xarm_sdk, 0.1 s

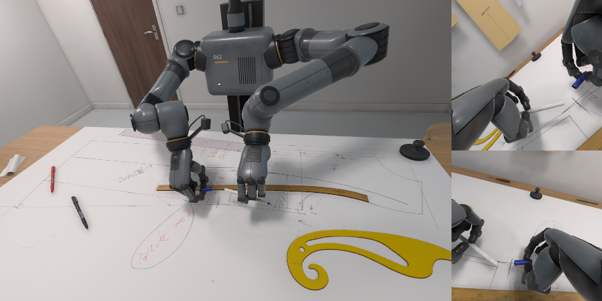R 642 4 41, -15 39 -91, 96 -17 -23, 0, tips 15 36 106, 24 52 108, 6 45 64, -14 43 57. L 652 133 51, 19 4 -98, -98 -2 -19, 0, tips 17 -36 107, 24 -52 110, 6 -45 63, -14 -43 57. Camera 993 204 475, -75 -26 -60, -24 96 -11
right.set_servo_cartesian([641.7, 4.4, 40.8, -165.6, -20.6, 74.5])
right.set_gripper_position(0)
right.move_thumb(15.3, 35.6, 106.3)
right.move_index(24.4, 52.4, 108.3)
right.move_middle(5.6, 45.0, 63.6)
right.move_ring(-13.5, 42.7, 56.5)
left.set_servo_cartesian([651.8, 132.5, 50.8, -168.8, 2.2, -88.2])
left.set_gripper_position(0)
left.move_thumb(16.9, -36.5, 107.2)
left.move_index(24.3, -51.8, 109.7)
left.move_middle(5.6, -44.7, 63.3)
left.move_ring(-13.6, -43.0, 56.7)

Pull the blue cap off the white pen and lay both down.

right.set_servo_cartesian([642.2, 3.3, 33.7, -170.8, -20.2, 80.2])
right.move_thumb(20.2, 47.6, 101.1)
right.move_index(23.6, 41.7, 100.8)
right.move_middle(5.6, 45.1, 63.6)
right.move_ring(-13.4, 42.7, 56.4)
left.set_servo_cartesian([648.0, 134.5, 39.3, -173.8, 2.0, -95.4])
left.set_gripper_position(2)
left.move_thumb(22.8, -49.7, 100.1)
left.move_index(23.3, -37.8, 99.5)
left.move_middle(5.6, -44.7, 63.2)
left.move_ring(-13.5, -43.1, 56.8)
